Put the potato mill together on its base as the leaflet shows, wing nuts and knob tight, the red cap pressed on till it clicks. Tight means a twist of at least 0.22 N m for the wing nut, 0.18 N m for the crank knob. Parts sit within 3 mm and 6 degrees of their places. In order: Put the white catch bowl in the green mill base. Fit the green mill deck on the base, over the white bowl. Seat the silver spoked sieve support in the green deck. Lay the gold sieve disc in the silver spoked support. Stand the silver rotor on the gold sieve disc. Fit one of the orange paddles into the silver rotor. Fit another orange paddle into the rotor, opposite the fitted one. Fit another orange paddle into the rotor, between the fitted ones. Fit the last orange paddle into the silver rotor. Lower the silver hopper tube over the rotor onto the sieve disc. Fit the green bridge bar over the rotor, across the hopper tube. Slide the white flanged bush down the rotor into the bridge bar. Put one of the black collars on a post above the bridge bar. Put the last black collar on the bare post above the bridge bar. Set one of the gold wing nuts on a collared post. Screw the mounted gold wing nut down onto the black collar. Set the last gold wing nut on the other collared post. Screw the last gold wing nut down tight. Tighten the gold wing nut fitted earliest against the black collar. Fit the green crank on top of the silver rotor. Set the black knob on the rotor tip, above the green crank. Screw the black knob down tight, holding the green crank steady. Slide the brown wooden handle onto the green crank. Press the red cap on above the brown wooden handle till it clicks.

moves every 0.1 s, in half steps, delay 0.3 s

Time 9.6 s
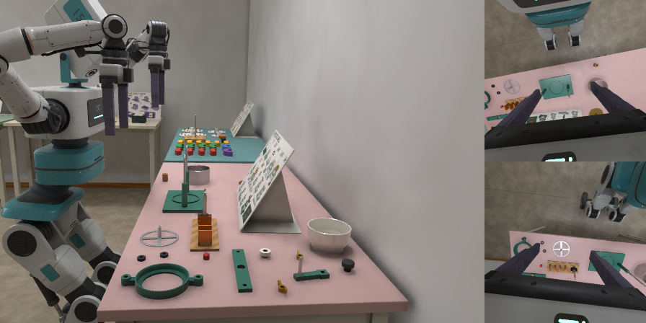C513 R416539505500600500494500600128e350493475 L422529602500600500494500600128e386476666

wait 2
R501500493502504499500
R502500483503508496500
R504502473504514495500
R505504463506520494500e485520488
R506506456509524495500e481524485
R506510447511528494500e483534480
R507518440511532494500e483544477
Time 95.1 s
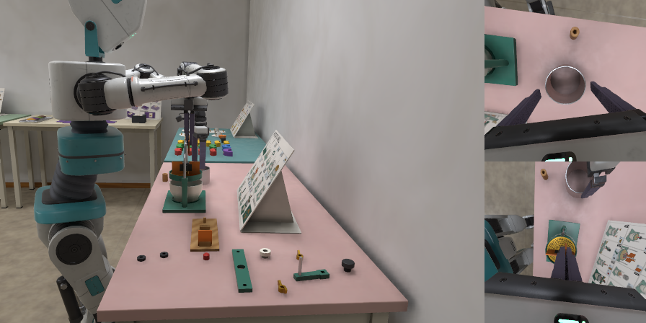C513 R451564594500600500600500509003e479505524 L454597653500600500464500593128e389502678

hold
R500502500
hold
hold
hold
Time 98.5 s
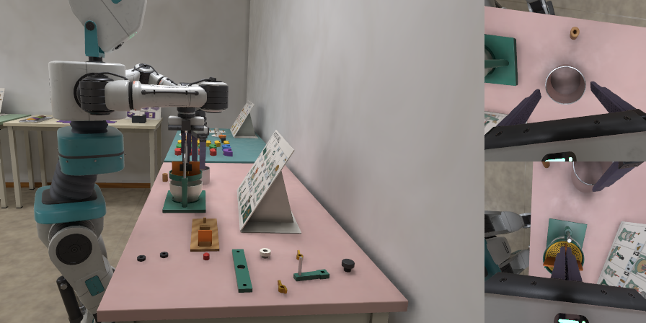C513 R450582593500600499599500511003e480514524 L454597653500600500464500593128e389502678

hold
hold
R500496500
R502478499
R504458500500502500500
R518452500500508500500
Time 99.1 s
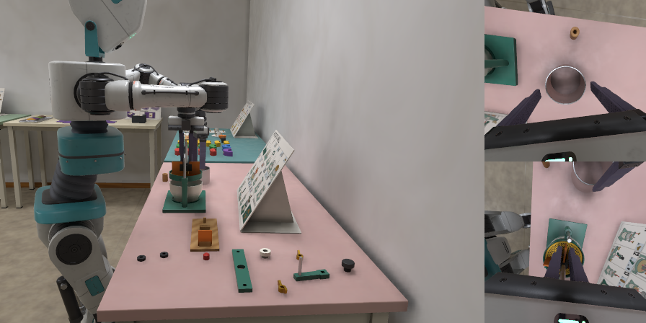C513 R449582593500600499599500511018e480514524 L454597653500600500464500593128e389502678

R537456497500518500500
R556470482500534500500
R570486461500548500503
R559502432500552500500
R543512410500554500500
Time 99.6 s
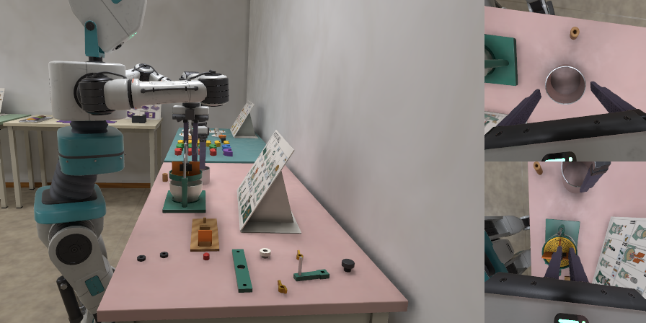C513 R455571593500600500600500500018e480509522 L454597653500600500464500593128e389502678

R528518395499554498500e499500392
R518522389499550498500
R511522388500548500500
R510524386498548501500
R510526386498548501500
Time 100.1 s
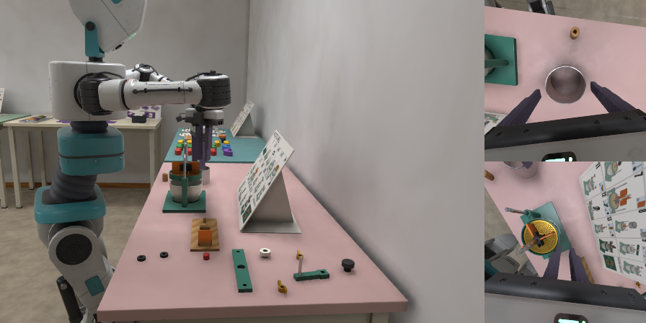C513 R469573570500600500587500452021e482509499 L454597653500600500464500593128e389502678

R510528386498548501500
R511528388498548501500
R513530387498546501500
R513530387498542501500
R511530388498540501500
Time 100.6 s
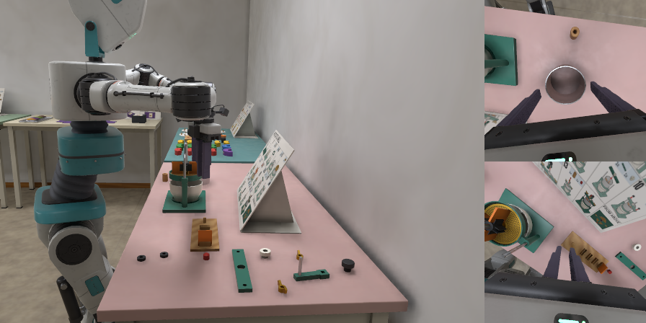C513 R472580538500600501556501417021e472513465 L454597653500600500464500593128e389502678

R512532390497536499500
R511534392497532499500
R509536405497524499500
R507538424500516500500
R506536452500508500500
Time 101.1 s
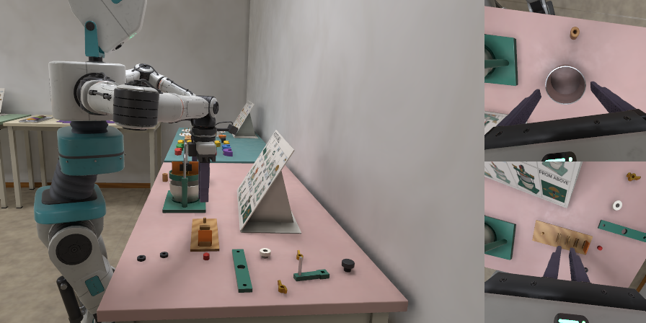C513 R475589507500600501520501402021e448515440 L454597653500600500464500593128e389502678

R504530473
R501522488
R500514496
R501508497
R500504500
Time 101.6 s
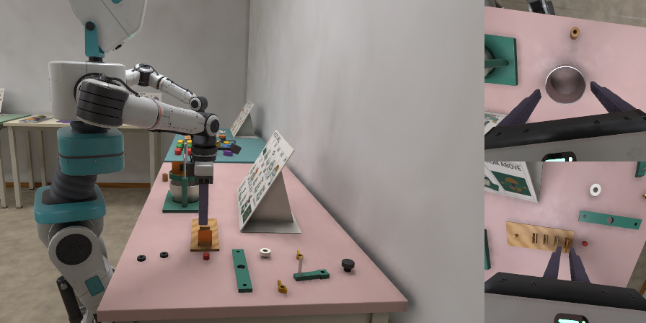C513 R477598492500600501510501400021e434514432 L454597653500600500464500593128e389502678

hold
hold
R500500500
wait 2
R500520500
R500538500
R501536497
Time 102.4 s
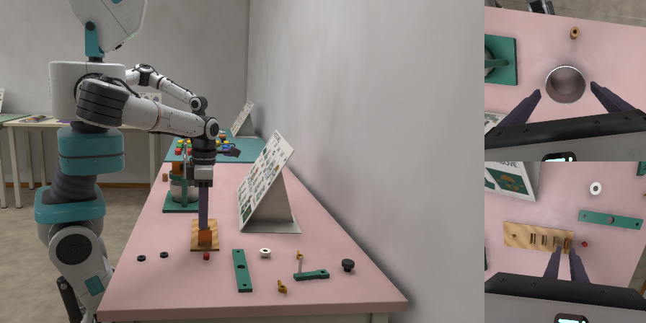C513 R477600492500600500510500401021e434514432 L454597653500600500464500593128e389502678

R499524498500500500479
R500512500
R501506502
hold
R500500500
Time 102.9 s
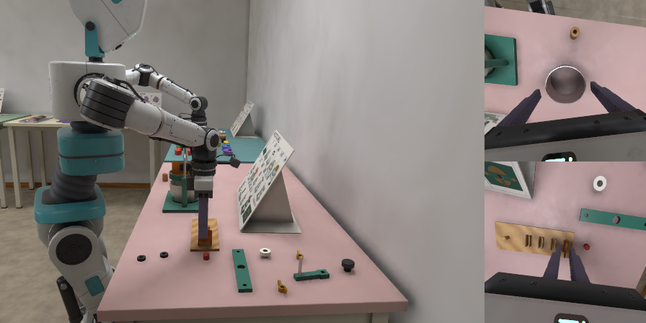C513 R477607491500600500510500400021e436514433 L454597653500600500464500593128e389502678

hold
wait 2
R500496500
R500480500
R501462502e490502494
R498448510500498500500e494504497
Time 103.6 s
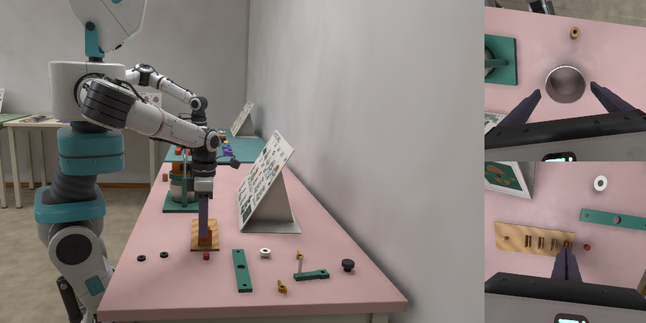C513 R477608492500600500510500400003e436514433 L454597653500600500464500593128e389502678

R495440525500492500500e505502502
R492438554498476501500e533502514
R488438581498460501500
R486442598500450500500
R483446604501444502500
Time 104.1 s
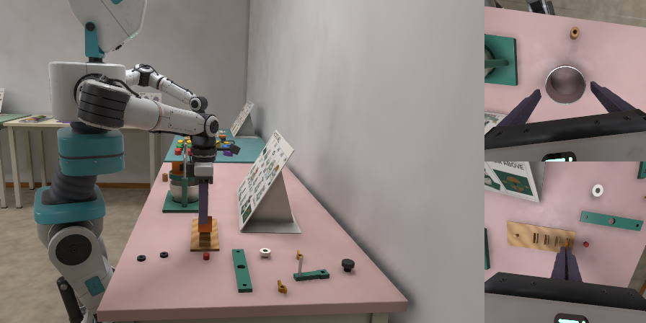C513 R476597494501600501513500401003e434515433 L454597653500600500464500593128e389502678

R482448607501440502500e596488574 Le500500500
R483450609501436502500
R483450609501432502500
R484452610501432502500
R484454610502432499500
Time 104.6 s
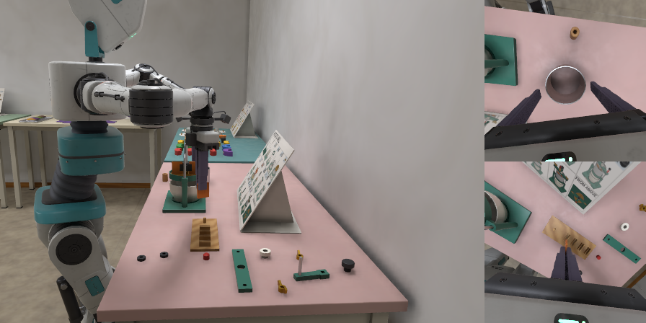C513 R473582518500600500553500415003e457514447 L454597653500600500464500593128e389502678

R479456610502434499500e553470612
R468462610503438501500
R456472605503442501500
R446488590502450499500
R443502573502462499500
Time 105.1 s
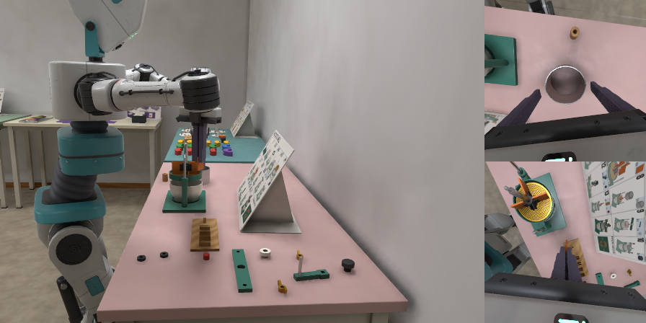C513 R468568548500600499594500465003e477508477 L454597653500600500464500593128e389502678

R456514550503480501500
R474524527
R488522511
R495516503
R498510501
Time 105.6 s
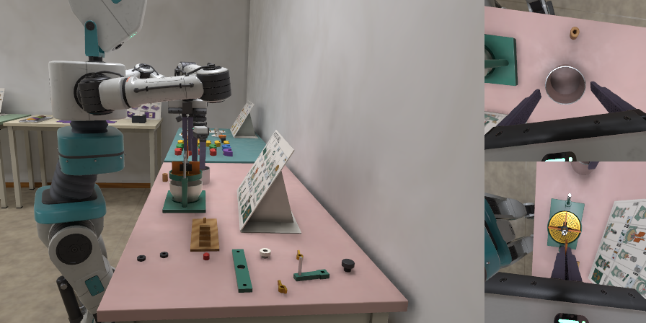C513 R453565573500600500599500511003e482505504 L454597653500600500464500593128e389502678

R500506500
hold
hold
hold
hold
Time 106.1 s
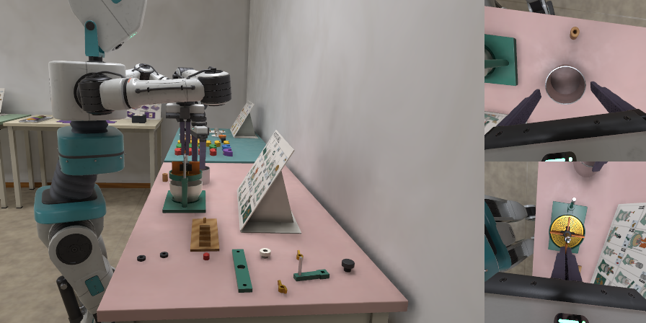C513 R451569575500600501599500511003e482507506 L454597653500600500464500593128e389502678

hold
R500502500
R500506500
R501510497
R501512497
R500510500
R500510500
R500510500
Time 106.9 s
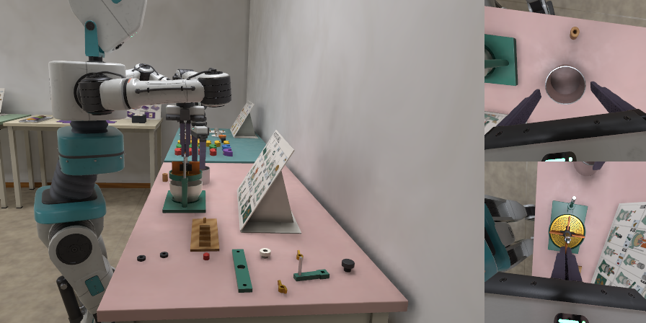C513 R452570575500600501599500511003e482508506 L454597653500600500464500593128e389502678

R500510500
R500510500
R500512500
R500512500
R500510500
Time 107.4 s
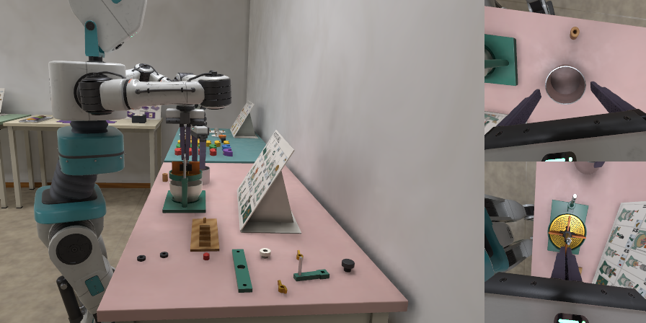C513 R452573575500600501599500511003e482509505 L454597653500600500464500593128e389502678

R500510500
R500510500
R500510500e499498503
R500510500
R501510502
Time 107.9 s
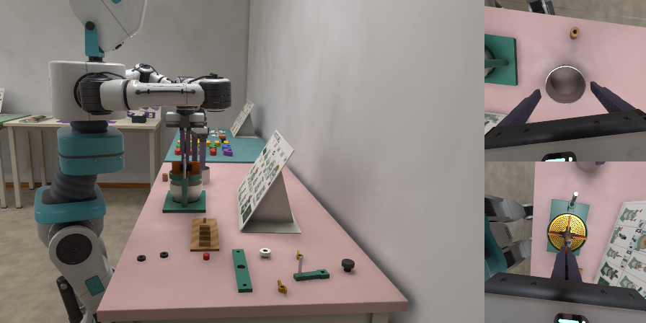C513 R452576575500600501599500511003e482511505 L454597653500600500464500593128e389502678

R500512500
R500510500
R500510500
R501510502
R501510502
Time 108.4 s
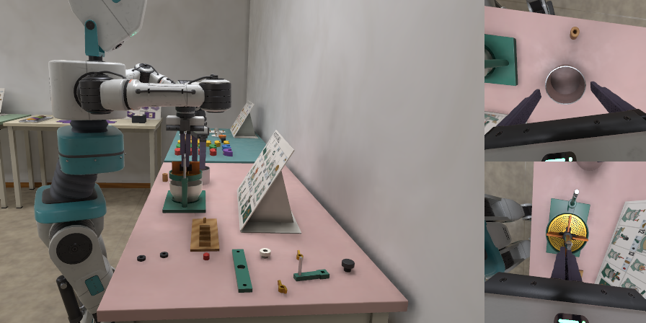C513 R452579575500600501599500511003e482512506 L454597653500600500464500593128e389502678

R500508500
hold
hold
R500500500500500500515 L497514499
L494530501
